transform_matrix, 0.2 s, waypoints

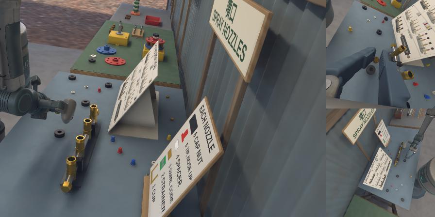R 295 -217 932, 42 74 -52, 90 -41 14, 14. Base. Camera 349 -1113 1460, 29 83 -48, 96 -24 16
matrix: 0.113 0.902 0.418 0.295 0.530 -0.410 0.742 -0.217 0.840 0.138 -0.524 0.932; gripper: 0.014
base: 0.000 0.000 0.000

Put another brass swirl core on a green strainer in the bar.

matrix: 0.100 0.916 0.390 0.369 0.530 -0.380 0.758 -0.254 0.842 0.131 -0.523 0.978; gripper: 0.010
